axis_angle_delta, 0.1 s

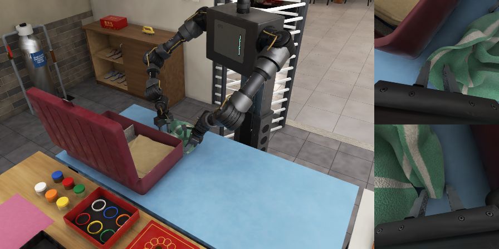R 402 -231 16, -1 0 -100, 100 3 -1, 41. L 386 -29 19, 34 -35 -87, -72 -69 -1, 27. Base. Camera 1120 1038 1104, -47 -67 -58, -81 59 -3

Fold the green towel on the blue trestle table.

right position: 0.1 -0.1 -0.2; rotation: -0.11 -0.70 -0.70 0.7; gripper: 3.6
left position: 0.0 -0.1 -0.2; gripper: 2.4
base: 0.0 0.0 0.0
